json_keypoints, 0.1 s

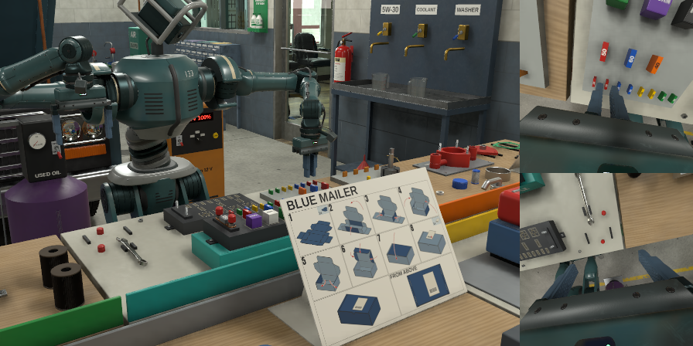R 336 -338 1125, 1 0 -100, -2 -100 0, 110. L 344 369 911, 1 0 -100, -1 -100 0, 14. Base. Camera 1672 -718 1431, -79 53 -29, 56 83 0
{"right": {"points": [335.3, -338.4, 1244.7, 337.1, -273.2, 1124.8, 334.9, -403.2, 1124.6]}, "left": {"points": [343.6, 368.8, 1031.1, 344.2, 352.3, 911.1, 344.6, 386.1, 911.2]}, "base": [0.0, 0.0, 0.000]}

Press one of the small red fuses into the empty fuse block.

{"right": {"points": [335.3, -337.9, 1244.7, 337.1, -273.2, 1124.6, 334.8, -403.1, 1124.8]}, "left": {"points": [343.8, 368.8, 1031.0, 344.3, 352.3, 910.9, 344.7, 386.2, 911.1]}, "base": [0.0, -0.2, 0.000]}
